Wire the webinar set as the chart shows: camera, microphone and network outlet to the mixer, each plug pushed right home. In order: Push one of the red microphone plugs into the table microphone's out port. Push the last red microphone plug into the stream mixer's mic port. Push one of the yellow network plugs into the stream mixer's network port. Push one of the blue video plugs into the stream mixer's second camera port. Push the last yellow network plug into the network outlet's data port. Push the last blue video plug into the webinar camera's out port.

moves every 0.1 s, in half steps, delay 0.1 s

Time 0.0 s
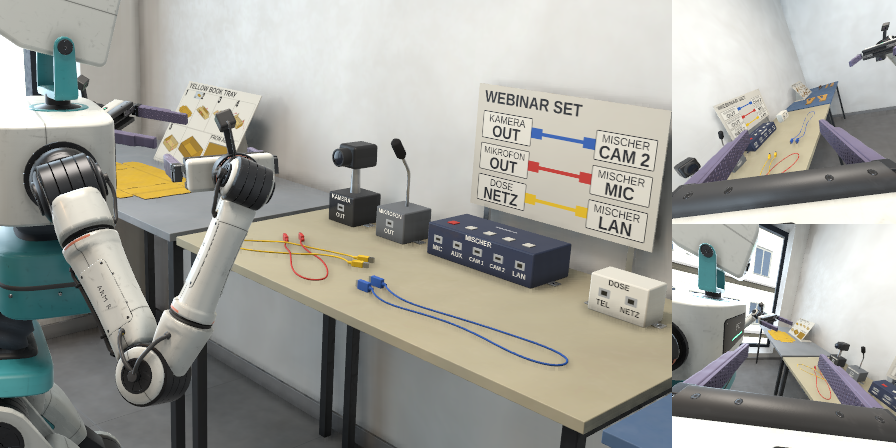C516 R451574609467507594594496533128e442637534 L415584719595507469468522408128e308634714

hold
R500496500 L500494500
R500482500e500482500 L500482500e500482500
R500466500e499466502 L500466500e500466497
R500454500e503454500 L500456500e499456502
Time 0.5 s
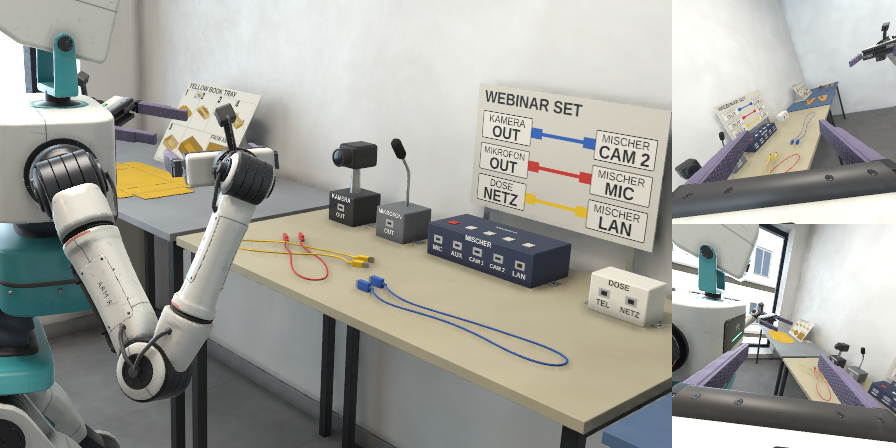C516 R451571609467507594594496533128e443635534 L415580719595507469468522408128e308633714

R500450500e507452497 L500452500e500454507
R500454500e504454498 L500454500e501456506
R500458500e501458498 L500456500e500460503
R500460500e500460500 L500460500e500462500
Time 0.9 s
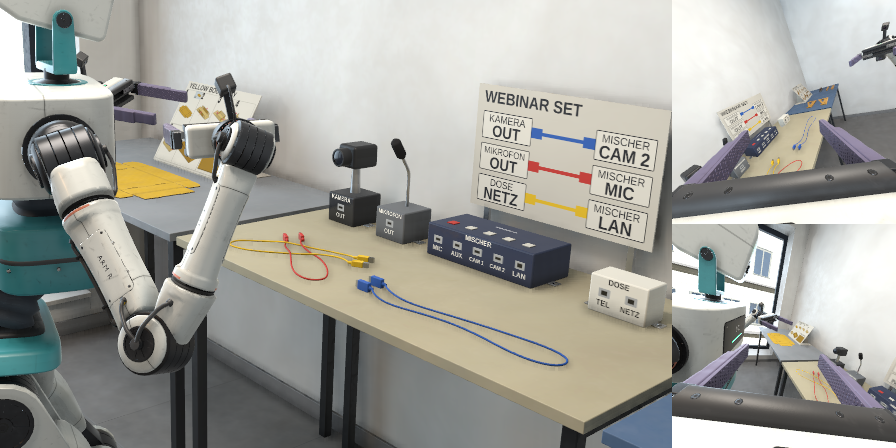C516 R451561609467507594594496533128e443625534 L415570719595507469468522408128e308623715

R500464500e499464502 L500464500e500462497
R500474500e492470504 L500474500e499468487
R500488500e489484505 L500488500e499482487
hold
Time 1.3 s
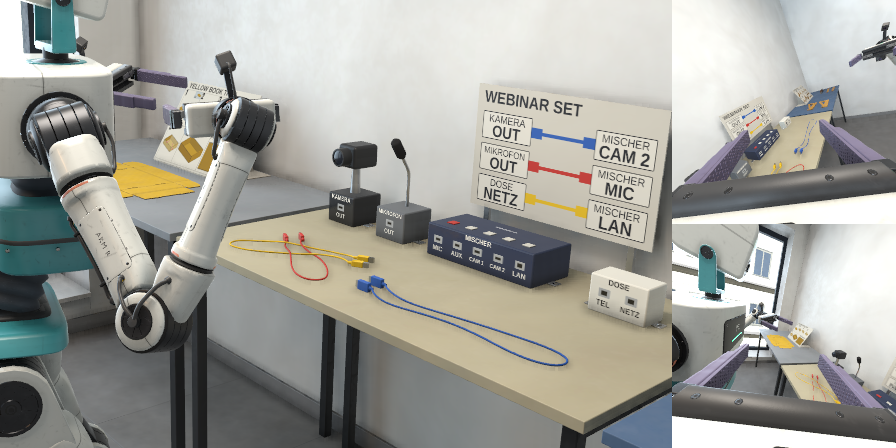C516 R451554609467507594594495533128e443617534 L415563719595507469468522408128e308614714

hold
hold
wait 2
L502500501
L504502505500498500500
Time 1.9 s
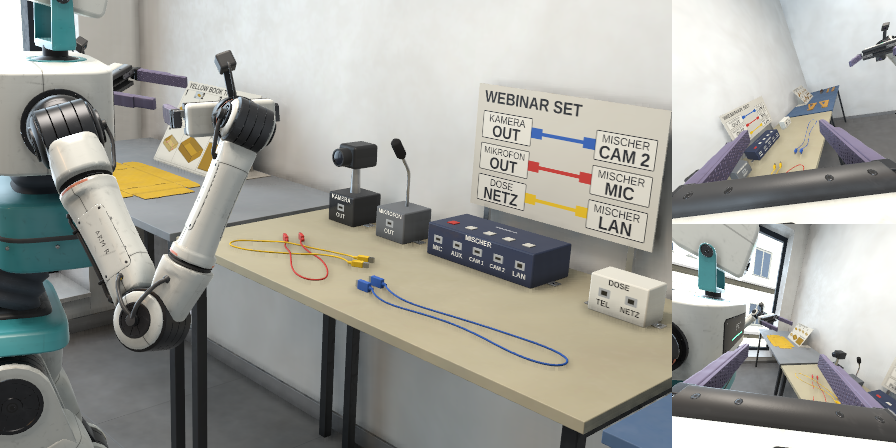C516 R451554609467507594594496533128e442617534 L415563719595507469468522408128e308614714

L510504510503496500500
L514506515503496500500
L521508519503496500500e511504508
L524512524506492499500e513506509
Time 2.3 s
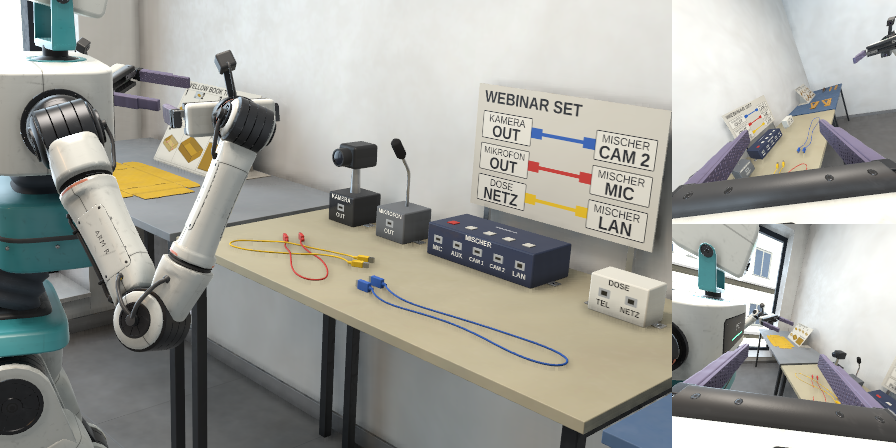C516 R451554609467507594594496533128e442617534 L417564721595507471470523407128e309614714

L529516528507490500500e510504510
L534518531507490500500e512502511
L538520534510490500500e514502512
L541526536512488501500e514502515
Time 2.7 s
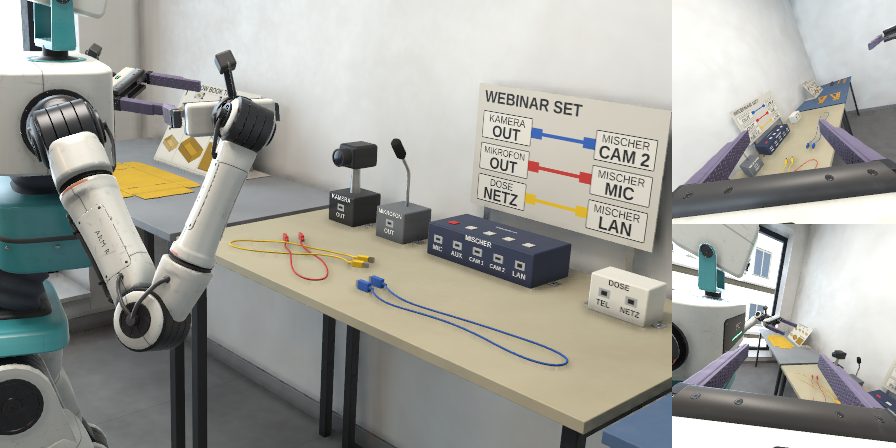C516 R451554609467507594594496533128e442616534 L424567727597508477476527407128e312615717

L547528538514488500500e514502515
L550530537517488500500e519500515
L552536537519486501500e519500515
L554538535523486502500e519500518
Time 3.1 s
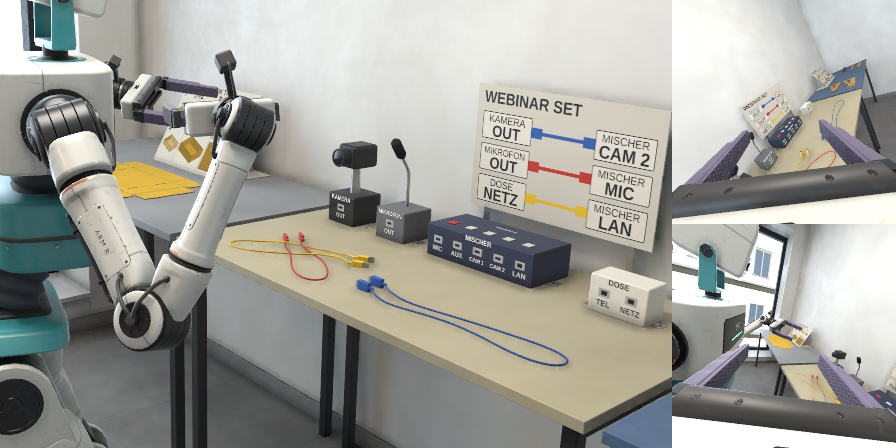C516 R451554609467507594594496533128e442616534 L434574735599510486484538409128e315615720

L555540533528488502500e521500519
L557542527529488503500
L557542523535490502500
L559540517540492501500e524496522
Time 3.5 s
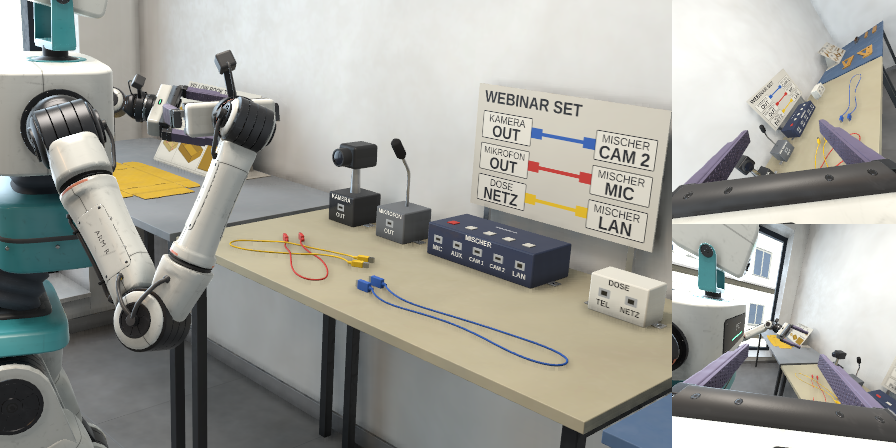C516 R451554609467507594594496533128e442617534 L447583743599513498491555417128e320615724

L560536512546492500500e524494522
L558522508557494496500e527496521
L558500504570496490500e531498522
L556470500585498484500e537498521
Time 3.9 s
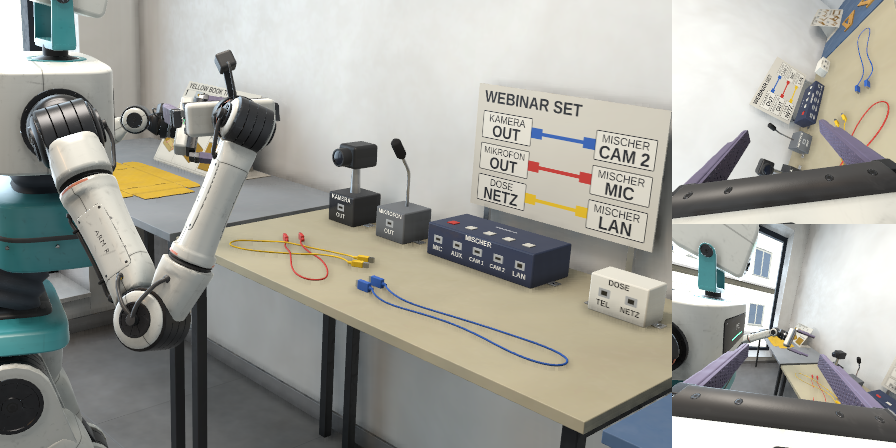C516 R451554609467507594594496533128e442617534 L460590746599511508496581442128e326614729

L553436491600498475500e541498521
L546406476616496467500
L536386459626494459500
L521382442630492454500
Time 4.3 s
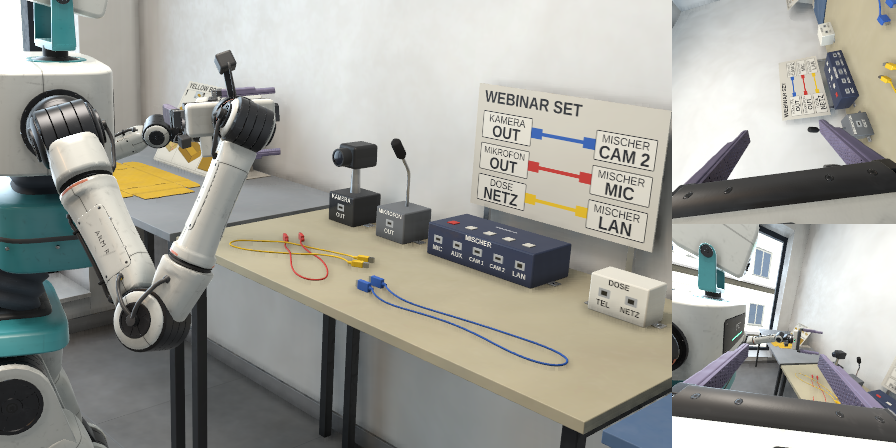C516 R451554609467507594594496533128e442617534 L472577744598485509514598514128e335614734

L508390422626488452500
L497404407624486448500
L488424394621486446500e546486518
L483446385619486442500e545482519
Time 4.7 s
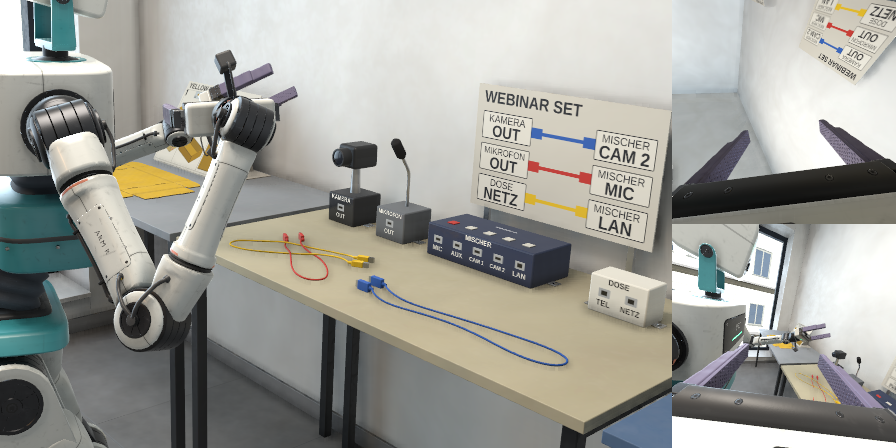C516 R451554609467507594594496533128e442617534 L475553727586451484535532588128e347613738

L476470381617486438500e546482518
L474498380614488435500e545480517
L473524386609492435500e543476515
L475548397605496434500e541474514
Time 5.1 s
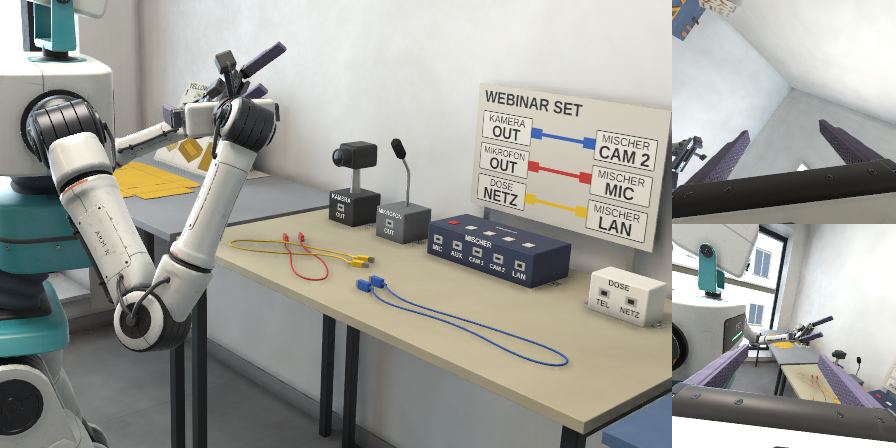C516 R451554609467507594594496533128e442617534 L470546701565449444516437576128e357608742

L475568410603502433500e541474514
L477584428599508435500e541472514
L478596448592514438500e538470512
L480602469586520440500e536468511
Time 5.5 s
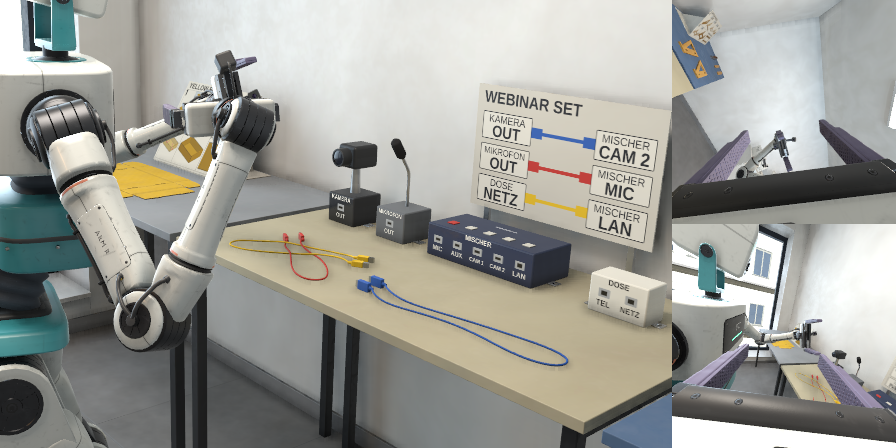C516 R451554609467507594594496533128e442617534 L465560681544479413472404508128e366603744

L482602487582524445500
L482600505577528449500
L483594520571532454500
L484586533566534461500
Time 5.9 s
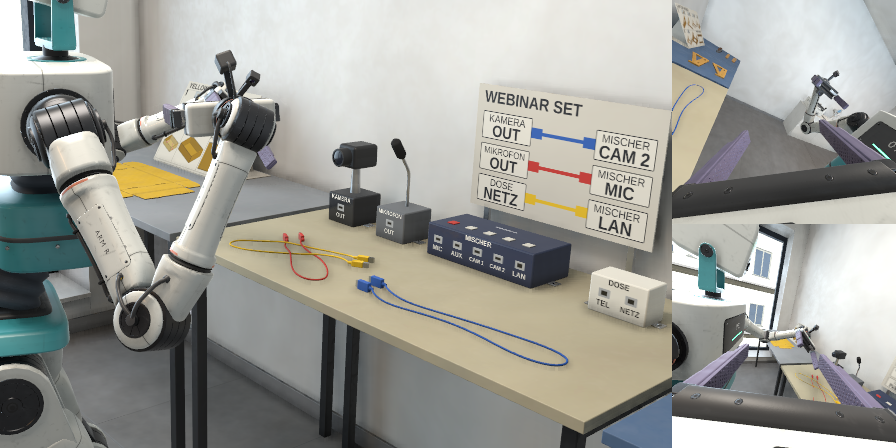C516 R451554609467507594594496533128e442617534 L460583677528523407432436464128e373597746

L486576541560536466500
L486566549554536472500
L487556554550536477500
L487546557545534480500
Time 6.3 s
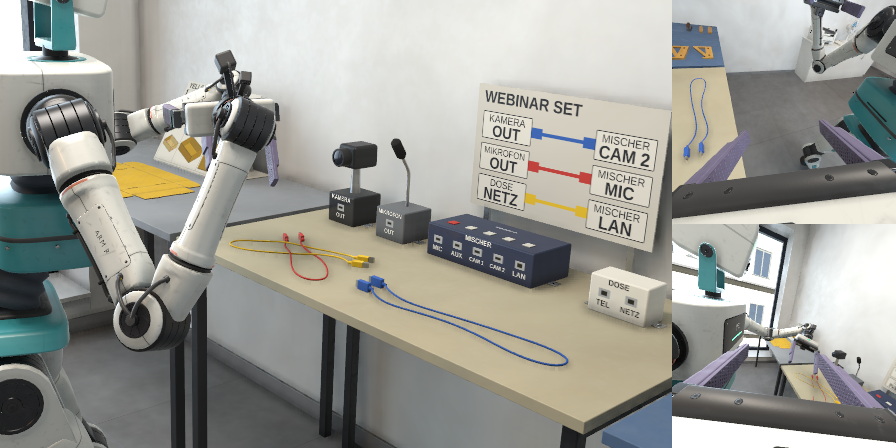C516 R451554609467507594594496533128e442617534 L457600686515558420409476466128e378591748

L485538556539532486500
L487530554536530491500
L487522550532528493500
L488516545526524494500
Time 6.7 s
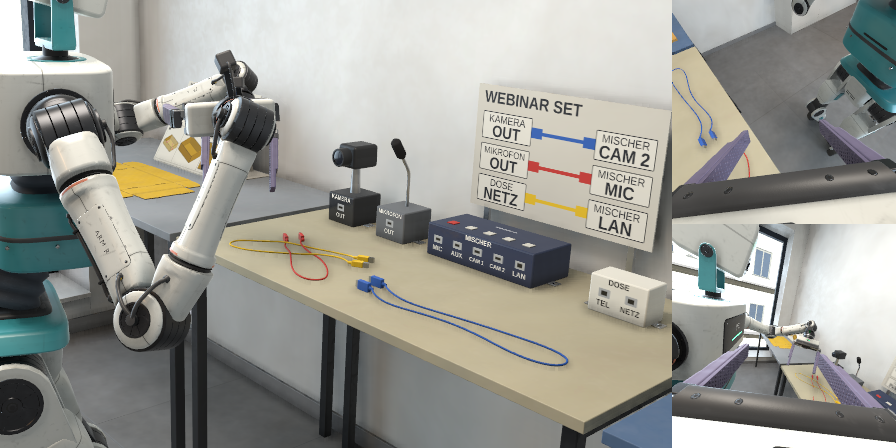C516 R451554609467507594594496533128e442617534 L454609698505579439401495486128e382585748

L489512541522522496500
L490508535518518498500
L493506527516514499500
L494504523513512499500e507498497
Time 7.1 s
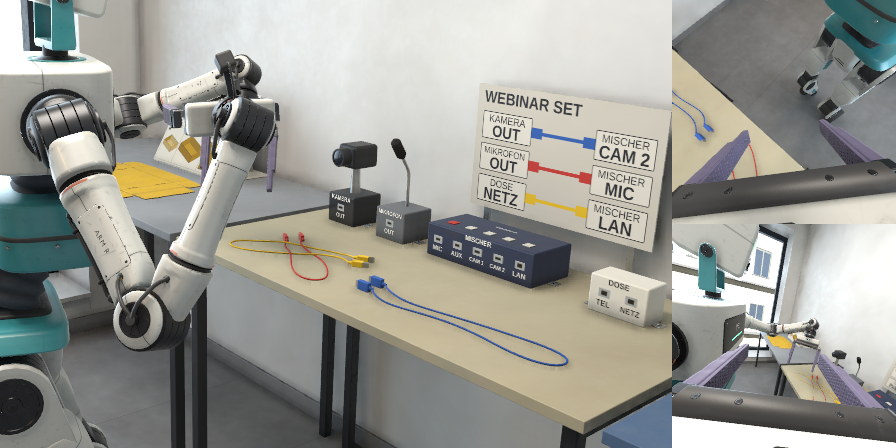C516 R451554609467507594594496533128e442617534 L452612707499588453400500502128e384582749

L496502517508508499500
L499502509504504501500
hold
hold
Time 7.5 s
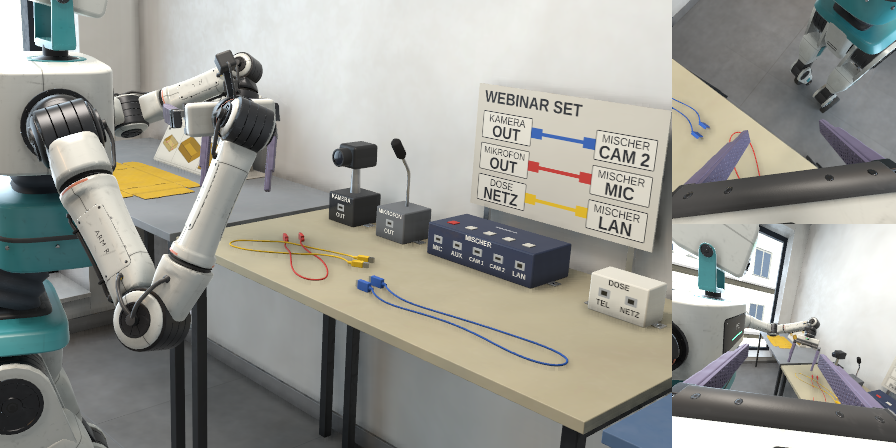C516 R451554609467507594594496533128e442617534 L451613711496591459400500509128e385581749

hold
B503500502
B511500507
B522500515
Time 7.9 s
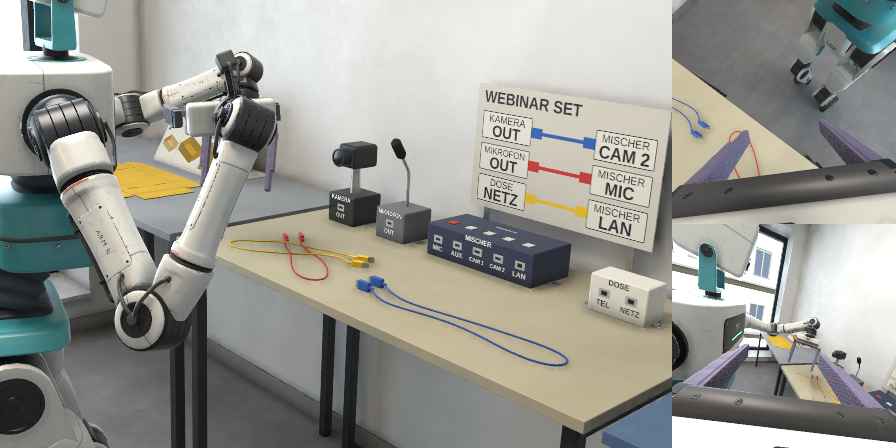C516 R452554609467507594594495533128e443617534 L451612712496591459400500508128e385581749

B534501523
L502502501 B545501529
B553502535
B558502539
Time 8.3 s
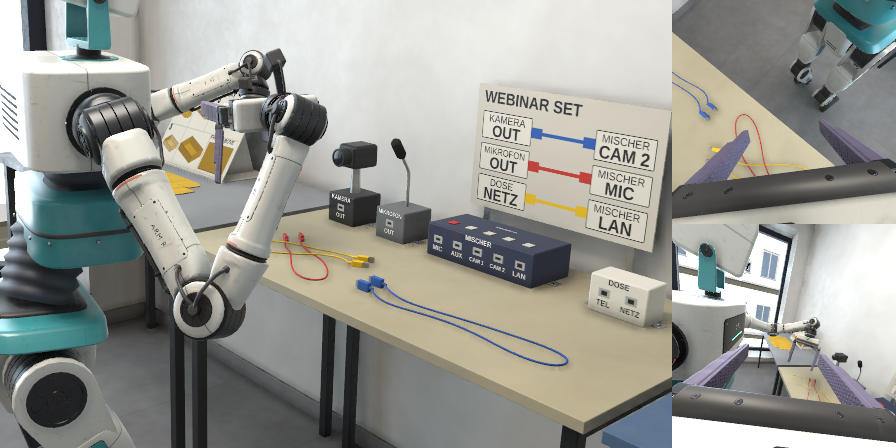C516 R467554623460507591591495540128e460617546 L458612725500591459400500501128e389581756

R500500503 L499500502 B562502541
L499500501 B563502542
B562503542
B559503540
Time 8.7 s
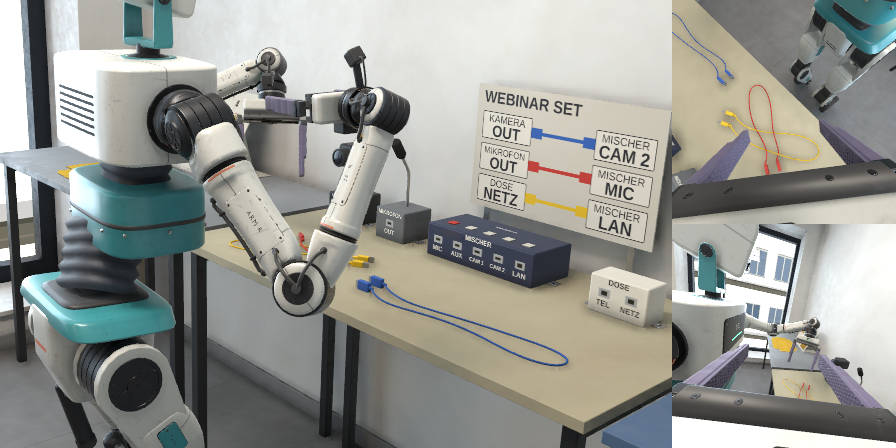C516 R491554649448507585585496552128e493617571 L469613749505591459401500488128e396581771

B554502536
B546501531
B537501525
B526501518
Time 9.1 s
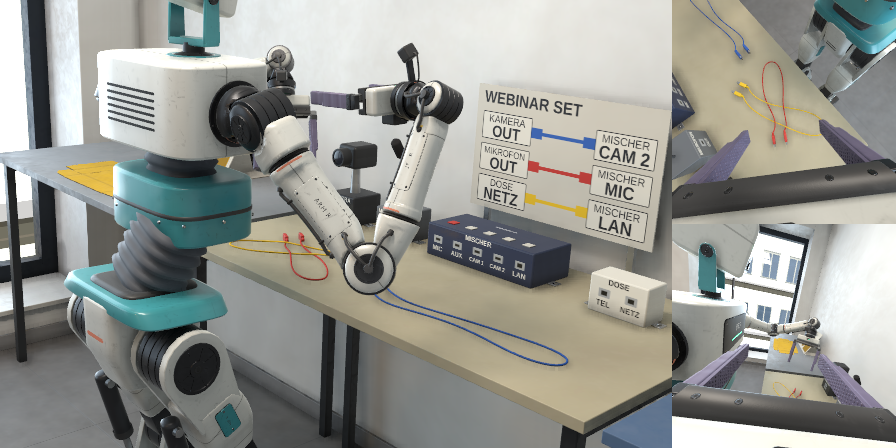C516 R507554673439507579579496561128e520616597 L475613770509591460403500477128e400581784

R498498497 L499498498 B515500510
L500498497
hold
R499500498
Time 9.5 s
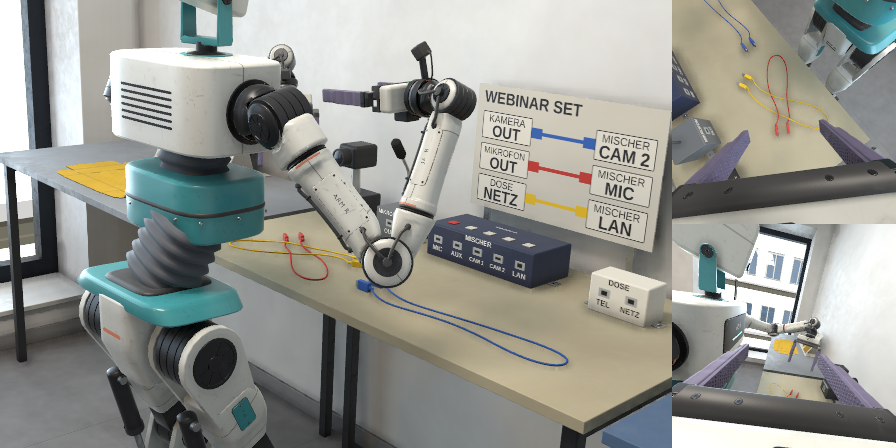C516 R511554679437507578578496563128e527616606 L476613775510591460403500475128e401581789

hold
hold
hold
hold
E497505
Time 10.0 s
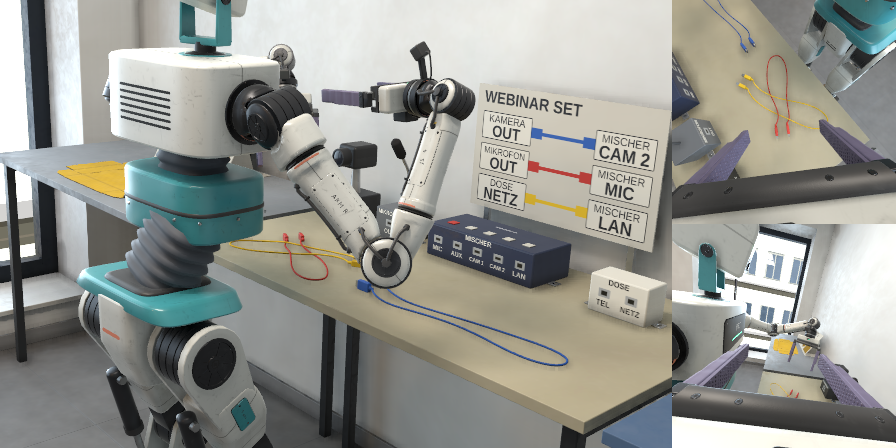C516 R511554679438507578578496563128e527616606 L476613775510591460403500475128e401581789

E484526
E466558
E447589
E436607
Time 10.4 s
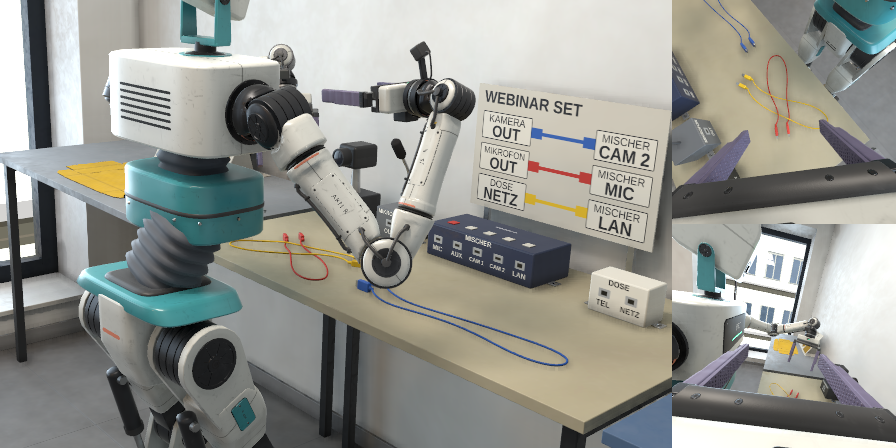C516 R511554679438507578578496563128e527617606 L476613775510591460403500475128e401581789

E436607
E448588
E467555
hold
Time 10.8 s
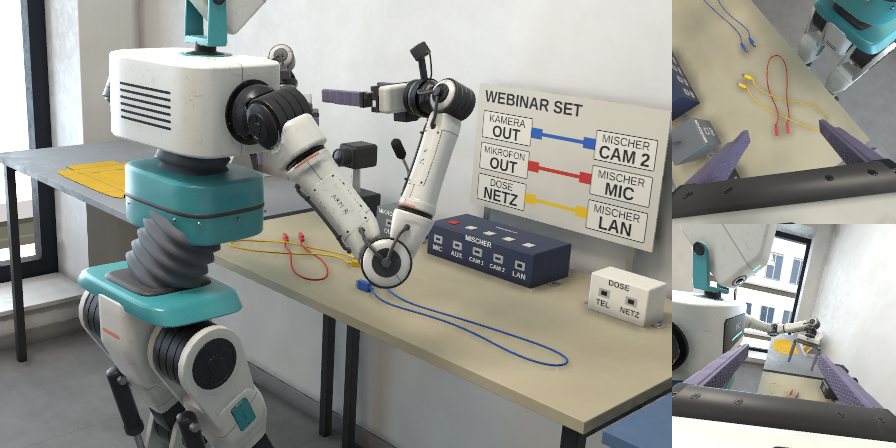C516 R511554679438507578578496563128e527617606 L476613775510591460403500475128e401581789

hold
hold
hold
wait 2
R499534523487506506460 L512538503500500500460e494496501
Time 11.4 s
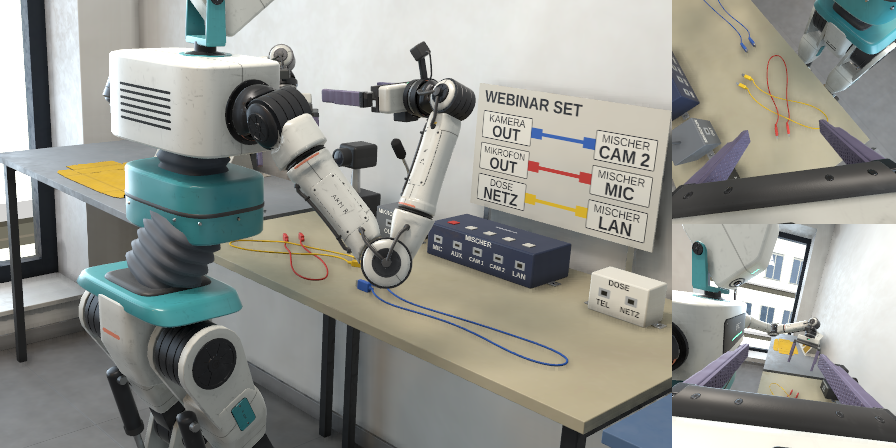C516 R511554679438507578578496563128e527617606 L476613775510591460403500475128e401581789

R500568548475510513460 L523574505501500498460e492496502
R500578555470512517460 L526586507501498498460e498506499
R500578552470514517500 L525586509
R501578550470514514460 L522582507501500498460
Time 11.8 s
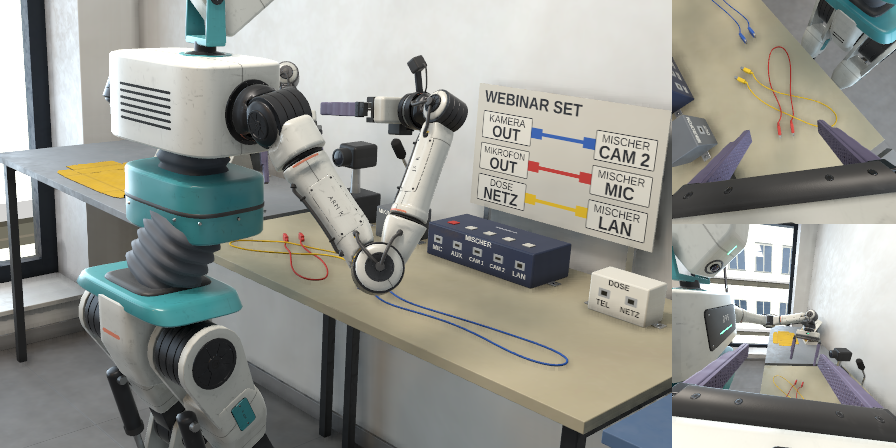C516 R511566687441514580581511558124e523619603 L480625776511591460403500475111e401581789

R500578552470514514460 L518576505501500498460
R500580552470514514460 L512564503501498498460
R501580550471514515466 L506550502501498498460
R501578550471514515500 L503534502503500499475
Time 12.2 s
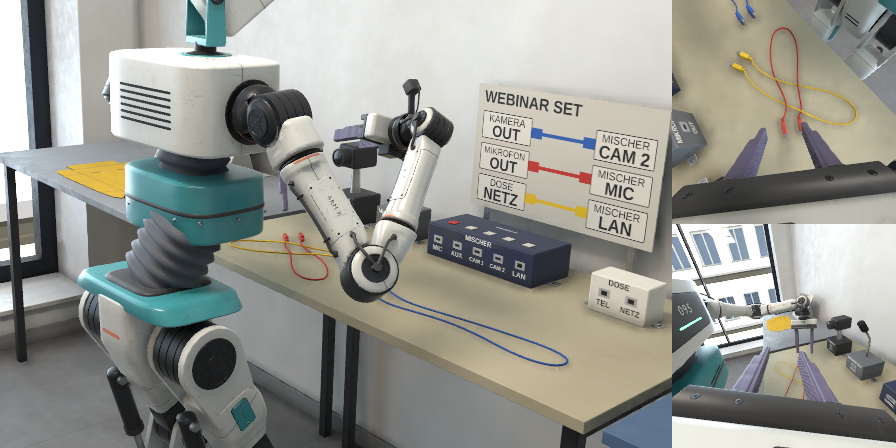C516 R510583699447526581583533544044e519620600 L484642777511591460403501474052e403587786

R500578552469514516500e507500512 L502520501
R501578550469514516500e509502520 L500508500500500500500
R499578549470514514500
R499578549471514515500
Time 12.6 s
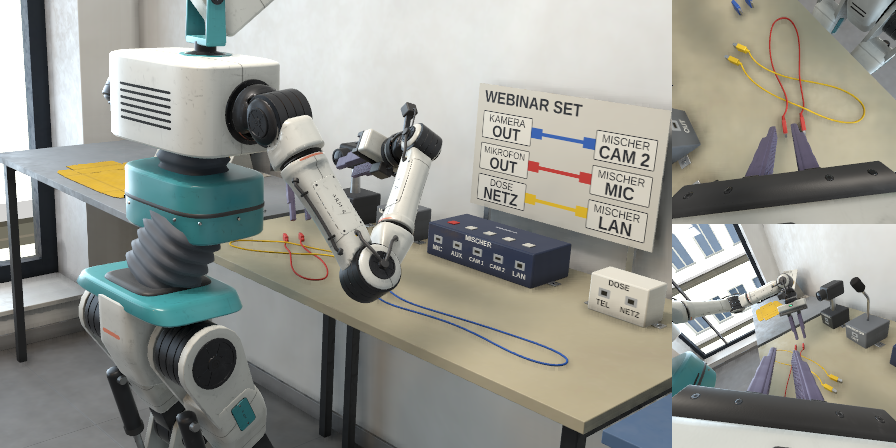C516 R510601710451538578582551527029e520620602 L484647777511591461403501474027e404589786

R501578550471514515500
R501578550470514514500
R499578549470514514500
R499578549469514516500e500514555
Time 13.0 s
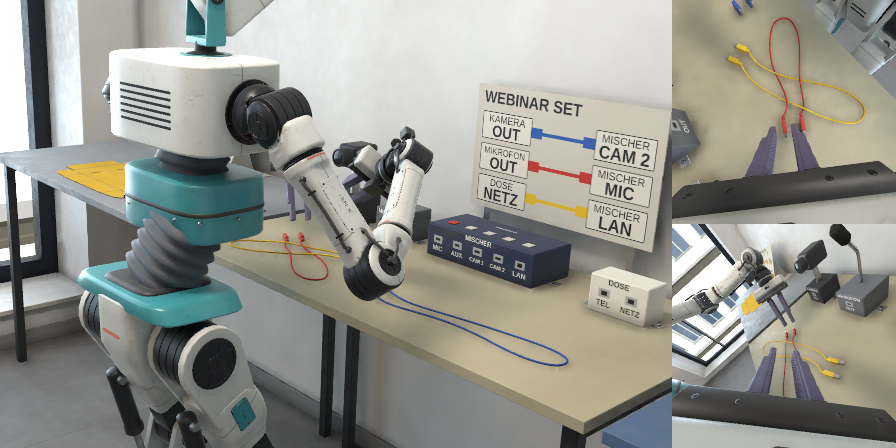C516 R510618721453549573577564506029e522621609 L484647777511591461403501474027e404589786

R499572547471512515500e496514554
R501544529483508508500
hold
hold
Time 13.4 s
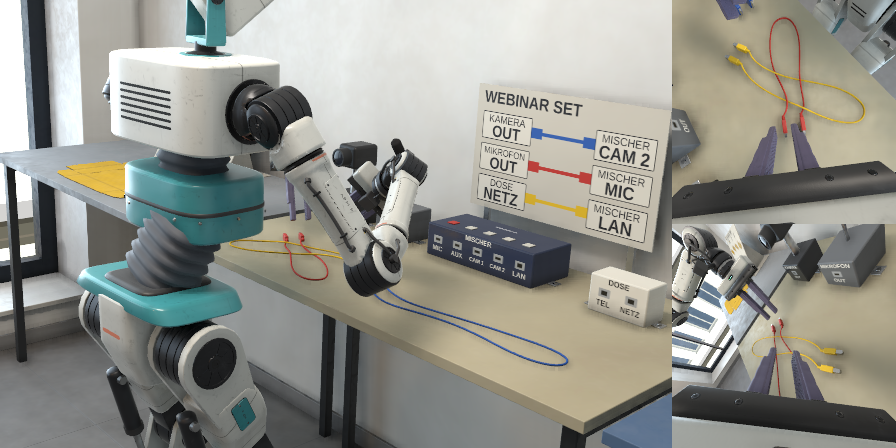C516 R509633730453558567569571487029e522624619 L484647778511591461403501474027e404589786

R500500500
L500504500
L500520500
L501536503
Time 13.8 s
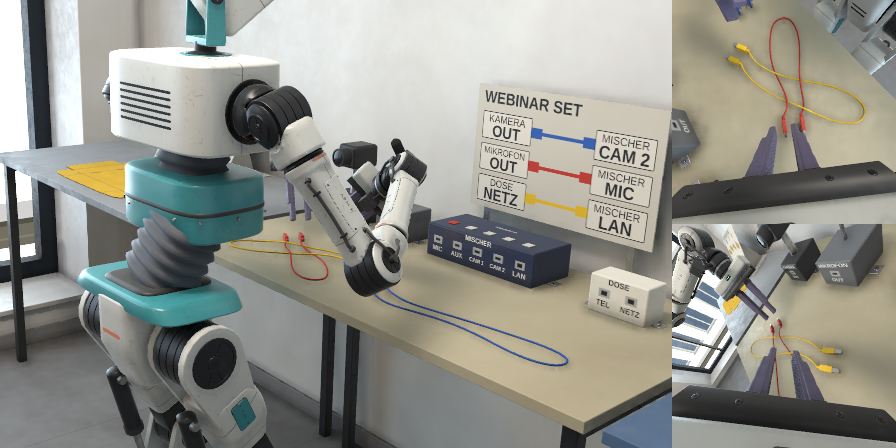C516 R509633730453558567570571487029e522624619 L484648777512591461403501474027e404589786

L501542503
L500536500
L500526500
L500516500
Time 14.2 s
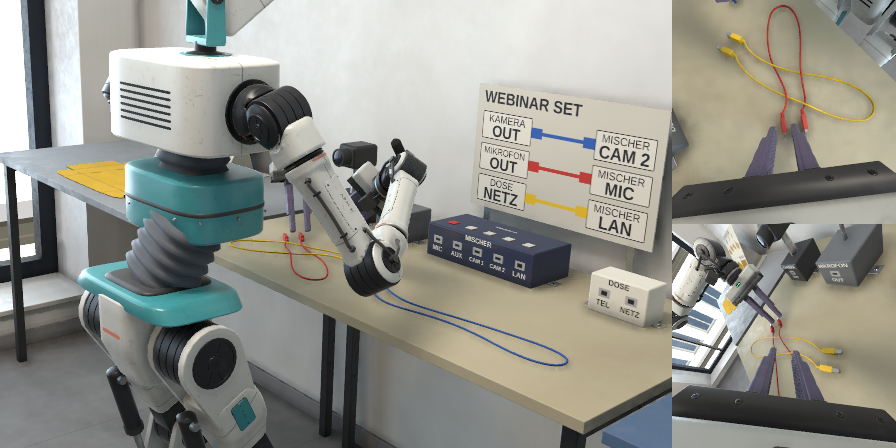C516 R509633730453558567570571487029e522624619 L484656778511591461403501474027e404592784

L500508500
hold
hold
L500500500500500500473
hold
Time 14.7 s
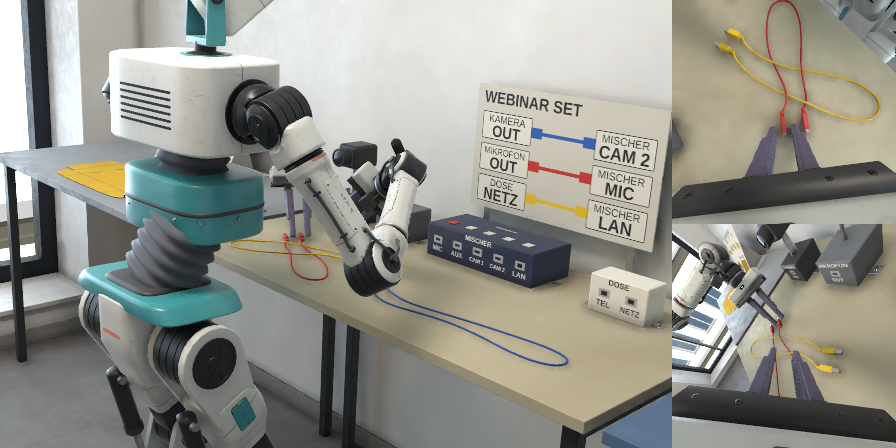C516 R509633730453558567570571487029e522624619 L484658778511591461403501474027e404592784

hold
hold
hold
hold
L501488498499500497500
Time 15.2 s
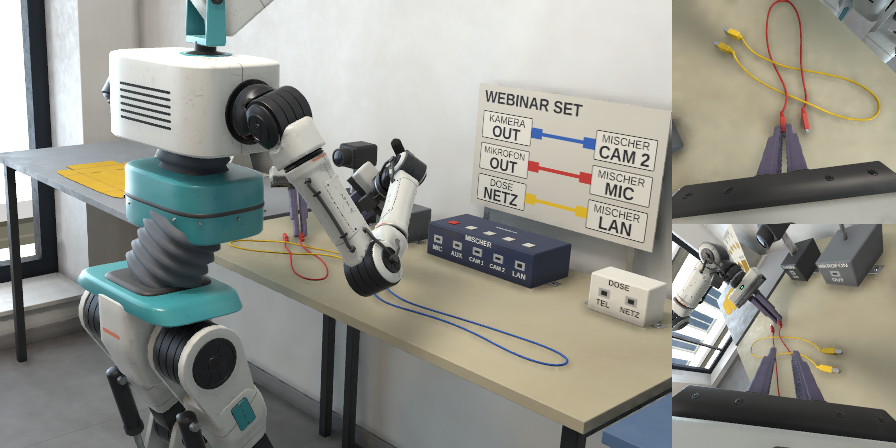C516 R509633730453558567570571487029e522624619 L484658778511591461403501474008e404592784

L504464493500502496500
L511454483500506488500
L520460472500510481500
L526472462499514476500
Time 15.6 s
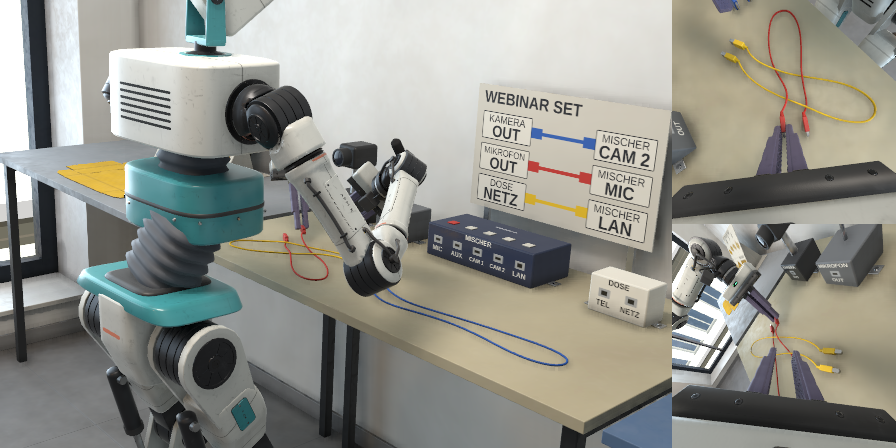C516 R509633730453558567570571487029e522624619 L486652776515591461403506476008e402591785

L532480454499516471500
L534482451502518468500
L534482451502518468500
L534480451500518467500
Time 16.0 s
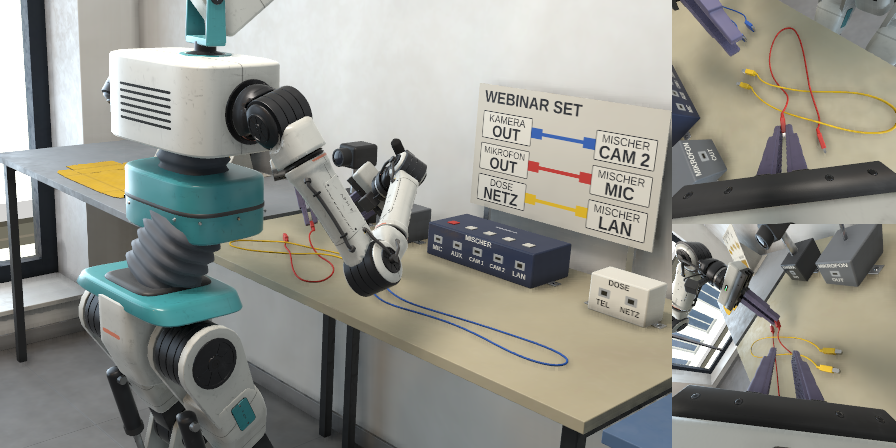C516 R509633730453558567570571487029e522624619 L492646766529587459404527488008e398593784

L535480449500518467500
L533482448500518467500
L535480449500518467500
L533480452499518468500
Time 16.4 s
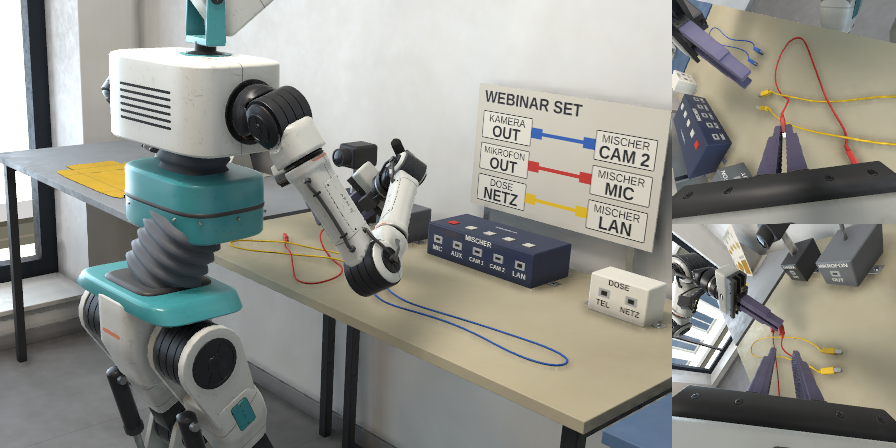C516 R509633730453558567570571487029e522624619 L500642755544578455413550501008e395597782

L529482455501516469500
L522484462502512475500
R500498500 L516488472501508484500
L510494485499506490500
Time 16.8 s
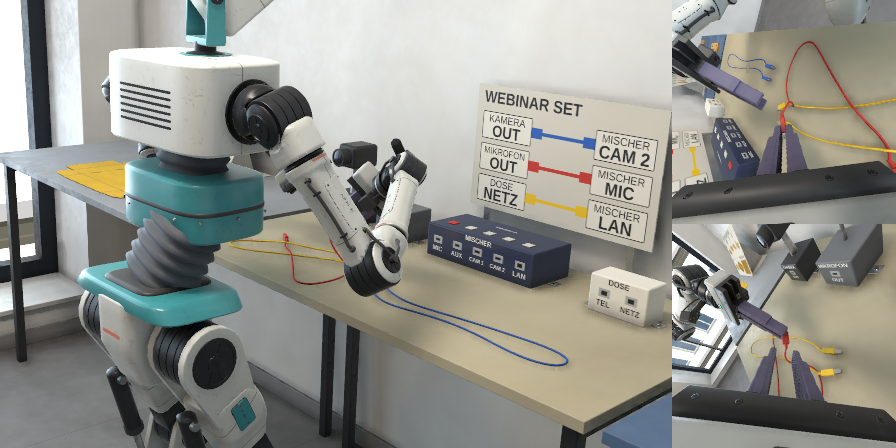C516 R509633730453558567570571487029e522624619 L506638745555567450427568511008e395601780

hold
hold
L500500500
R500502504503500499500
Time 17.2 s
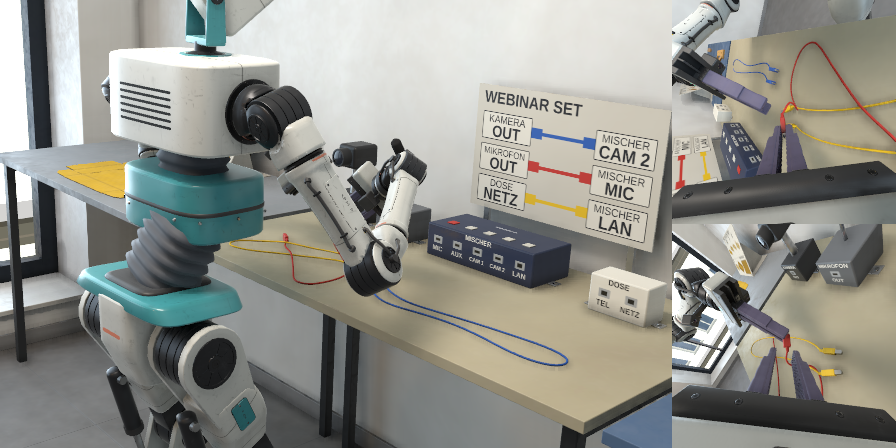C516 R509632730453558567570571487029e522624619 L507637743556564448431571513008e395602779

R495512516508492498500
R489522529514484497500
R487526535519482496500
R488526533519484496500
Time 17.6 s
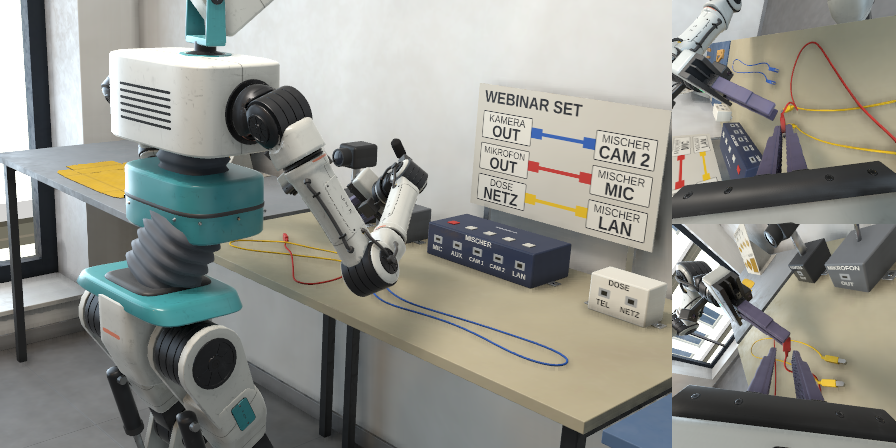C516 R508636735449554567571570498029e521625622 L507637743556564448431571513008e395602779

R489518524511490498500
R492510516
hold
hold
